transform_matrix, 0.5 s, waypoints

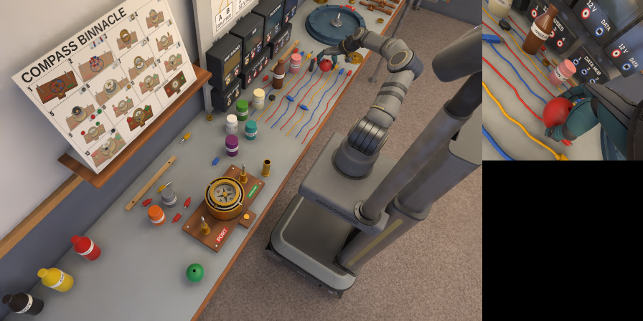R 371 -441 64, 1 1 -100, 100 3 1, 47, tips 12 9 105, 21 68 105, 5 69 105. Base. Camera 66 742 1069, 29 -45 -85, -83 -56 1
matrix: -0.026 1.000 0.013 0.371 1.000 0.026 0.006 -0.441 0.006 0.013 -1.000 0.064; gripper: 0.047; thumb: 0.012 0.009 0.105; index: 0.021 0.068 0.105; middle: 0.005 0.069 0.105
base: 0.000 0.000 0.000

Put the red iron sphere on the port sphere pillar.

matrix: -0.286 0.947 0.143 0.411 0.956 0.273 0.105 -0.258 0.061 0.167 -0.984 0.098; gripper: 0.032; thumb: 0.015 0.038 0.098; index: 0.019 0.052 0.102; middle: 0.005 0.054 0.101
